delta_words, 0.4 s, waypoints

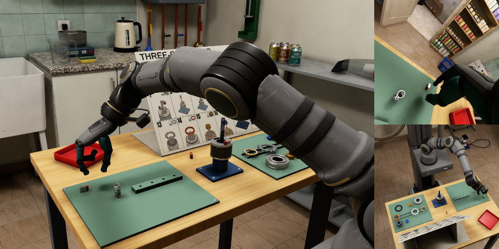R -192 368 681, 1 100 1, -93 1 -36, 14, tips 13 21 105, 13 58 105, 6 37 63. Base. Camera 422, 1 36 93, 100 -3 0

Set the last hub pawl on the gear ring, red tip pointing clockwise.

R left 27 down 19 near 3 ccw 6 open 1t500500500i500500500m500500499 B500500500
